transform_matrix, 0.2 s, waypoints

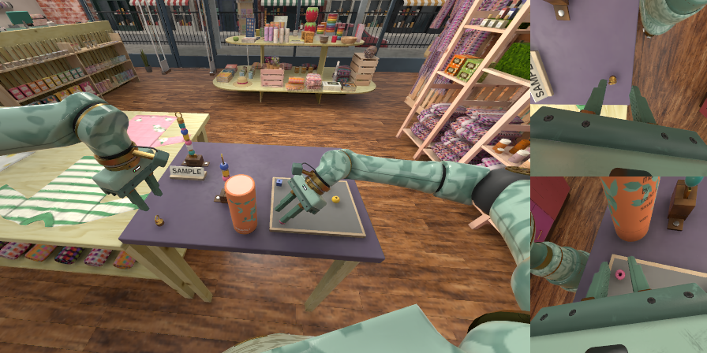R 400 -137 1023, -8 71 -70, 99 13 1, 30. L 460 198 1115, -1 0 -100, -87 49 1, 38. Base. Camera 117 -19 1471, 70 -16 -70, -23 -97 0
right matrix: -0.096 0.992 -0.082 0.400 0.695 0.126 0.708 -0.137 0.713 0.011 -0.701 1.023; gripper: 0.030
left matrix: -0.494 -0.869 -0.010 0.460 -0.869 0.494 -0.003 0.198 0.008 0.007 -1.000 1.115; gripper: 0.038
base: 0.000 0.000 0.000

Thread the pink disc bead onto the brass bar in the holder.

right matrix: -0.094 0.992 -0.087 0.397 0.695 0.128 0.707 -0.140 0.713 0.007 -0.702 1.021
left matrix: -0.494 -0.869 -0.010 0.460 -0.869 0.494 -0.003 0.198 0.007 0.007 -1.000 1.114
